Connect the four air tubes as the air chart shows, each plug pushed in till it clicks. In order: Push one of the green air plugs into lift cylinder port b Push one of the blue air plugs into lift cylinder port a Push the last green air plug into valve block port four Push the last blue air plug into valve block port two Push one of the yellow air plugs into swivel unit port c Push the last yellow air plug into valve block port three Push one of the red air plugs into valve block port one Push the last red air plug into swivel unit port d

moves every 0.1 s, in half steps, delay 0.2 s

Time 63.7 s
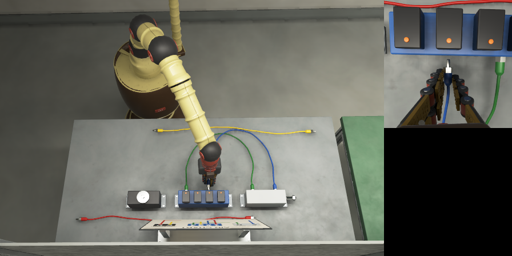C565 R513869355500599486400499494015e468754448

R499494492
R497496490
R498496489
R497496488
R498496486
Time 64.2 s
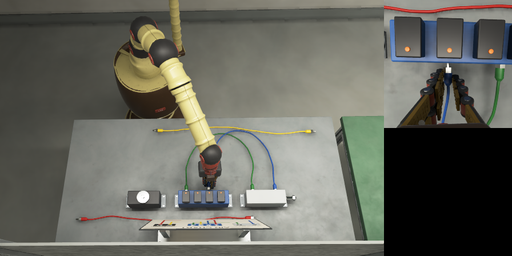C565 R513869352500599487400499494015e468756446

R498496486498500499500
R496498485
R497498480
R497498480
R498496486
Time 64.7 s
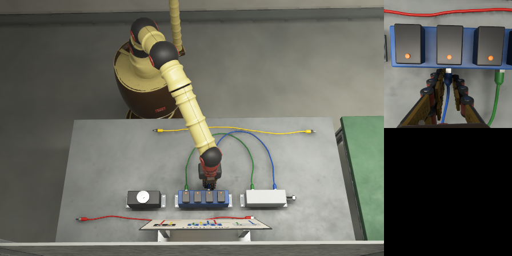C565 R513869350500599487400500494015e469757444

R497496488
R498496493
R497496498
R498496503
R495496506
R497496508
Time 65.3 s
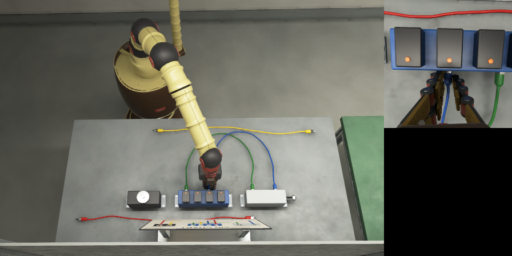C565 R513869349500599487400500494015e469757443

hold
hold
R496496502500500500514
R496496499
hold
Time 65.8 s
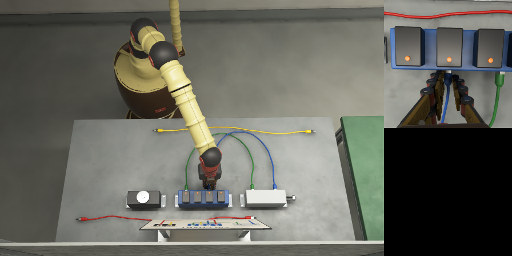C565 R513869349500599486400500494015e468756445

hold
hold
R497496500
hold
hold
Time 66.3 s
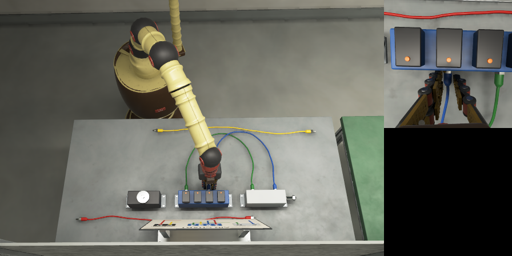C565 R513869349500599486400500494028e468757444

R496480512500500500506
R491460523498502499500
R481448543496506495500
R468450561492514491500
R460460567482524484500
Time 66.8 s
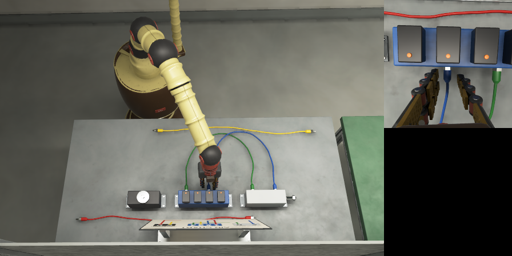C565 R513866351500599486400500495035e467754447

R456472567475530477500
R455482564474532471500
R454486558475534469500
R454488556478534469500
R453490557481536469500
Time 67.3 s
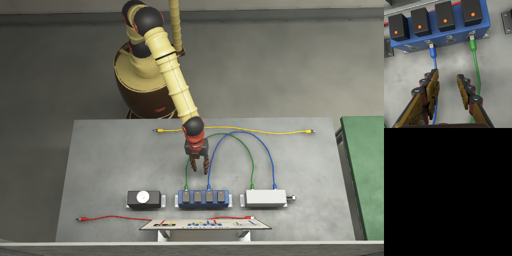C565 R502856369514592464404521517035e451736477

R448492561490540470500e461482570
R444496563501544471500e466484562
R442498562509546474500e471488556
R441504563512546477500e474492553
R441504563514544481500e477492548
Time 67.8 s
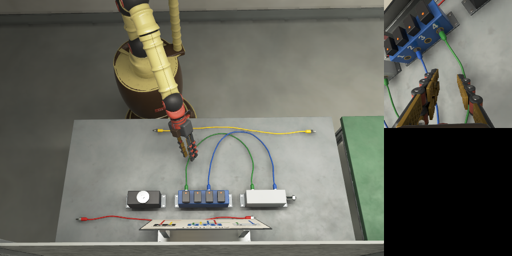C565 R490855383522583448423547543035e442732494

R441506563519544484500
R443510560526542492500
R447512555533540499500
R449514552538540506500
R452516552540538513500
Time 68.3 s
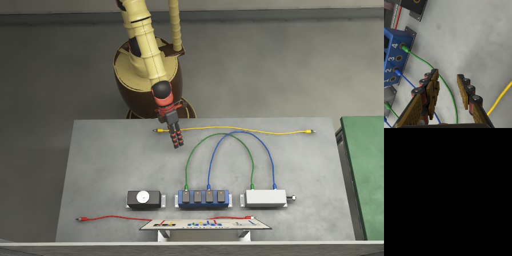C565 R473857401515588455459547578035e435729508

R452520552540538517500
R452520552539536519500
R456522550534532518500
R462522544528528516500
R469520535519520511500
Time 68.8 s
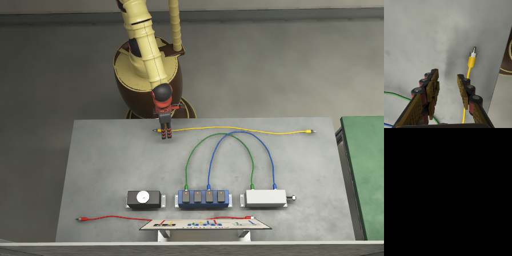C565 R461863415494599486487513598035e438729500

R477514525511512508500
R487506515505506504500
hold
hold
hold
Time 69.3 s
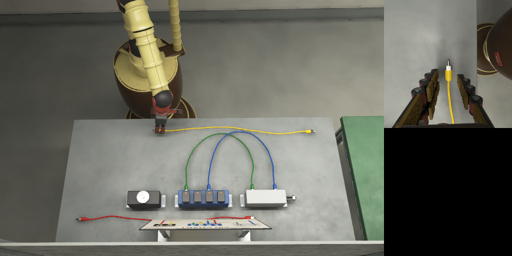C565 R456868421486599499500501600035e439730496

hold
R500514500500502500495
R502530501500504500500
R500536503
R500530500500502500500
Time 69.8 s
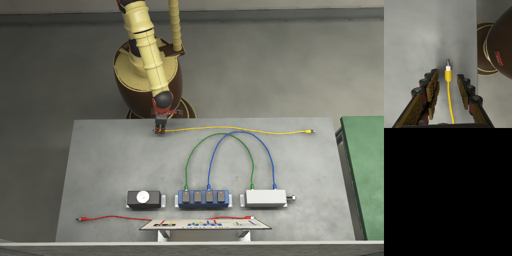C565 R456870421486599500502500600035e440730495

R497520500
R496512502
R497504500
hold
R499498502
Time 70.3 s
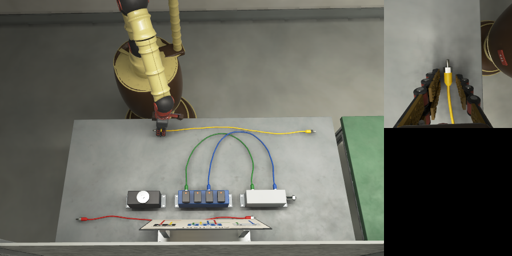C565 R456877421486599500503500600030e442732489

R499498502500500500470
hold
hold
hold
hold
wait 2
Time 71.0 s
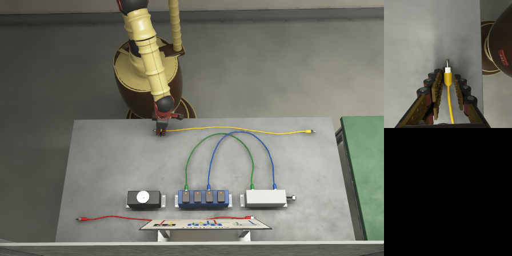C565 R456877421486599500503500600017e442733489

hold
hold
hold
hold
hold
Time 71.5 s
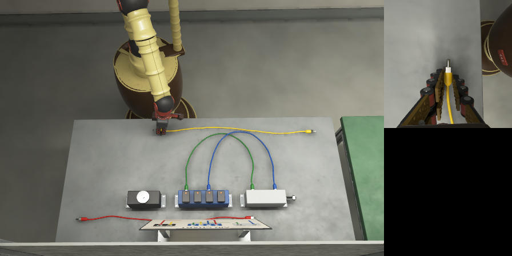C565 R456877421486599500503500600015e442733489

R498478496498496499500
R497460488495492496500
R496452475486482492500
R495458464478472489500
R493466452471464486500
R493474445465460487500
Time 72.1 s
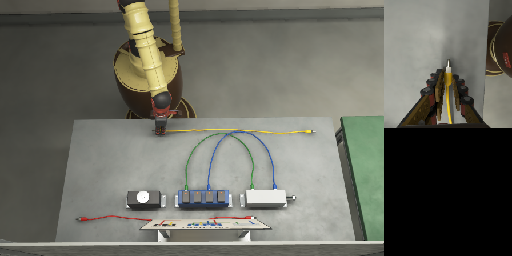C565 R456869416492599490490510599015e438730497

R493480442460458493500
R495482439460456497500
R494486438465452507500
R490490436472450514500
R490494436482450521500
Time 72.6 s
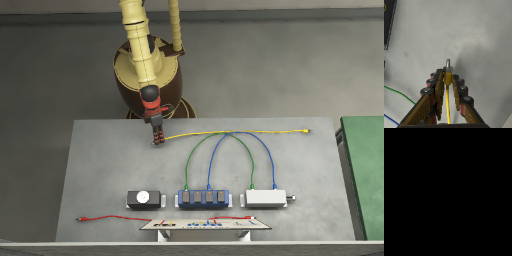C565 R454864400506591458454540579015e435729504

R490494433488450526500
R490496433493450530500
R489498434496450529500
R489502437506452529500
R488504439516454529500
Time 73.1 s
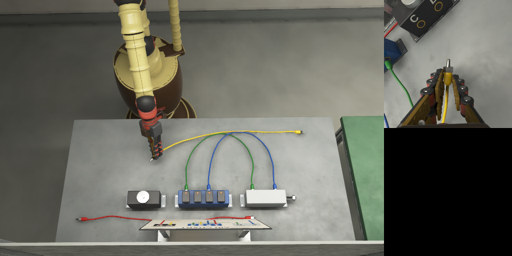C565 R453863384507588452419533549015e436731494

R489506437524456525500
R491510441526458522500
R493512445527462517500
R492512450525466513500
R494510454520472507500
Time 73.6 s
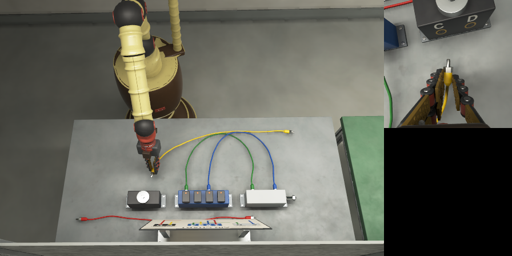C565 R450866367502596472401506513015e438735472

R497508460512478504500
R499504472506488502500
R499500482
R499498492
hold
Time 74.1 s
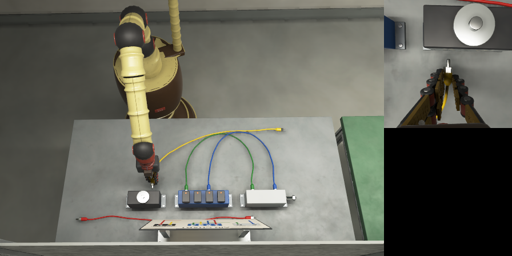C565 R450869356501599486400500494015e439742455

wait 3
R500498503
hold
hold
R502496501
hold
hold
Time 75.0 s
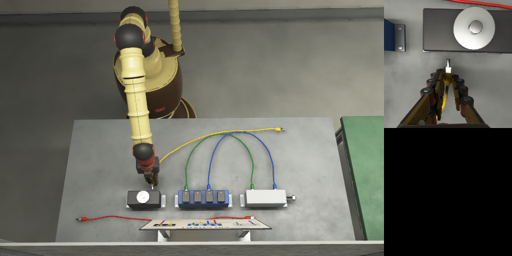C565 R450869355501599485400500494015e439743454

hold
R498496499502498501500
R498496496
R499496492
R499496492
R499496492
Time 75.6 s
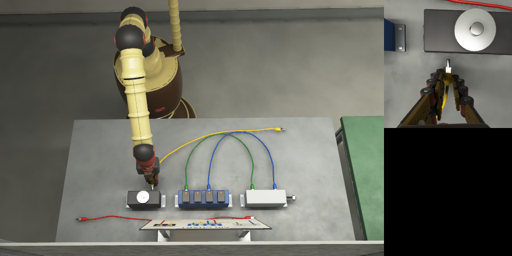C565 R450869355500599486400499493015e439744453

R499496494
R499496492
R499498492
R500498490
R500498487
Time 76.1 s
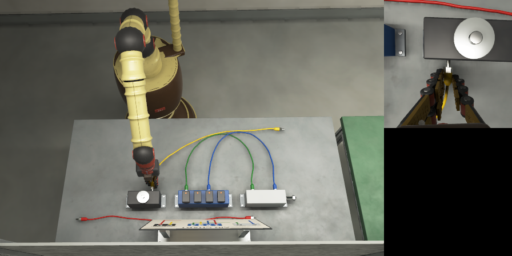C565 R450869352500599486400499493015e440745451

R500498487
R500498487
R500498487
R499498484
R500498480498498499500
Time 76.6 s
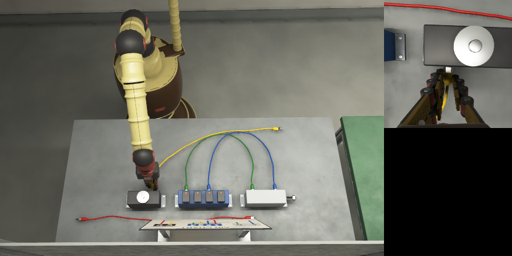C565 R450869350500599487400499493015e440746449

R500498480
hold
R500498487
R499498492
R498498496
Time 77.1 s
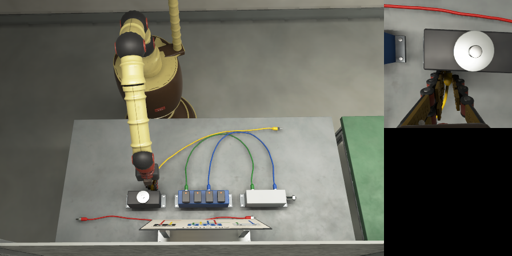C565 R450869349501599488400500493015e440747447

R499498502
R499498504
hold
R499498504
hold
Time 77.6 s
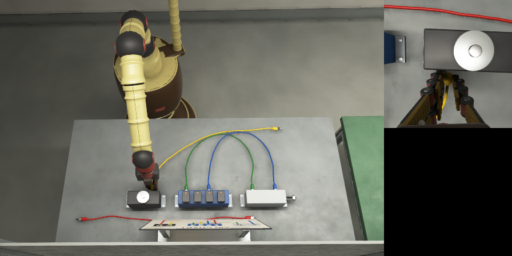C565 R450869349501599487400500493015e440746448

hold
R499496502500500500514
R500496500
hold
hold
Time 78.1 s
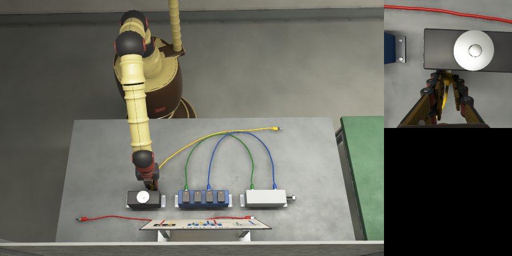C565 R450869349501599486400500493015e440746448

hold
hold
hold
R504480511500500500506
R513462522
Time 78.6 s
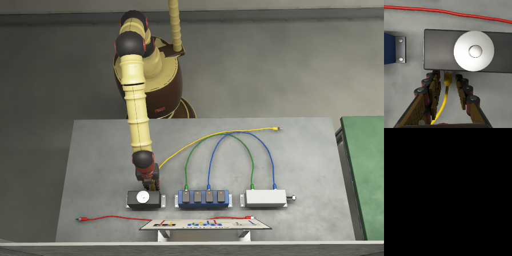C565 R450869348501599486400500493029e440746448

R536452539496496499500
R561456555493492500500
R584464562487486498500
R596472561479478495500
R600482559473474493500
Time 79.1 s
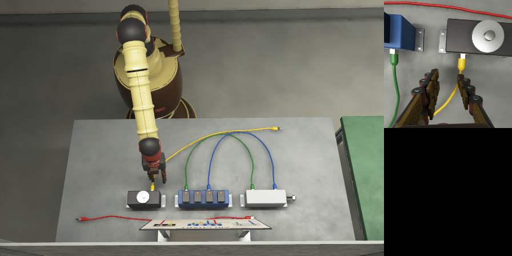C565 R459860357502598482401500489035e442740458

R601484555472474491500
R602488553472472491500
R605490550470468490500
R605492550473466490500
R606492548476466492500
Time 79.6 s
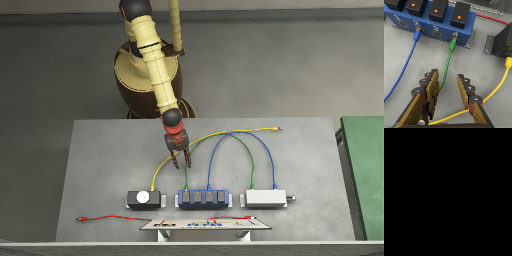C565 R487856372514590459406499466035e446733479

R608494550482466497500
R610498549490466500500
R612500550493466502500
R612500550495464504500e532512497
R612500553495464504500e534514495
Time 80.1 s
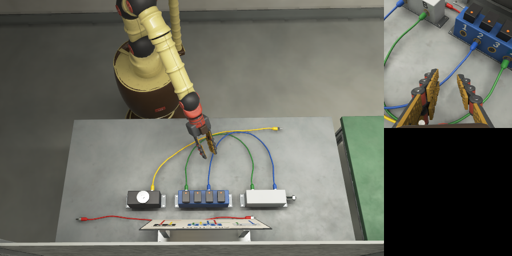C565 R519855386531582452423492437035e451733487

R612502553496464505500
R612504550500464507500
R610508549506466512500
R608510550511466518500
R605510550515468521500
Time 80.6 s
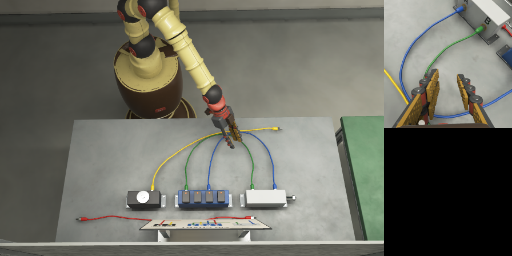C565 R549857400538584462447486416035e462736485

R602514550519468524500
R600518549521468525500
R600520549522470524500
R598522550521474523500
R588522545516478519500
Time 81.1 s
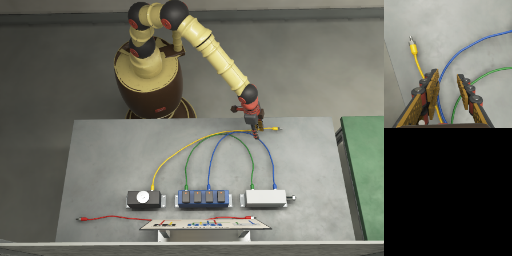C565 R577862413525596486475492403035e484745477

R573522539512482514500
R551516528507488508500
R533510519505492504500
R514502511
R502500504
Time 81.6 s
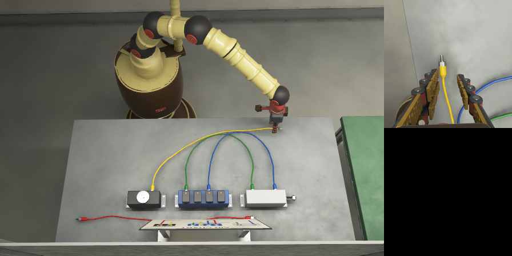C565 R594868422513599498490499401035e500756473

hold
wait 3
R497496500
R496494499
hold
hold
